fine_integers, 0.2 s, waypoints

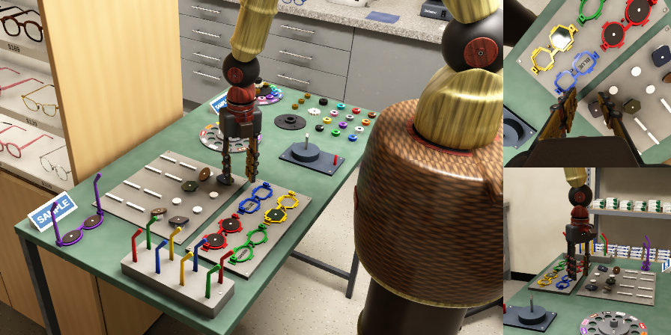R 479 -98 53, -1 0 -100, 91 41 -1, 45. Base. Camera 378 920 754, 6 -83 -55, -100 -9 3
47879,-9774,5256,-16969,-26362,44,4516,0,0,0

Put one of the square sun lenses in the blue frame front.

51397,-13111,4882,-12747,-28708,62,4518,40,6,2
